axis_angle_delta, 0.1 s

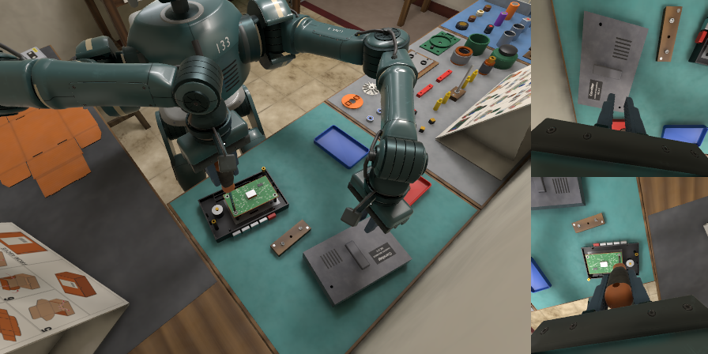R 412 -46 208, 1 0 -100, 23 -97 1, 31. L 580 190 111, 0 0 -100, -100 -7 0, 18. Base. Camera 756 -77 676, -53 18 -83, 39 92 -5

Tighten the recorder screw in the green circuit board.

right position: 0.2 -0.1 0.0; rotation: 0.01 0.01 1.00 29.5; gripper: 0.1
left position: 0.0 0.0 0.0
base: 0.0 0.0 0.0
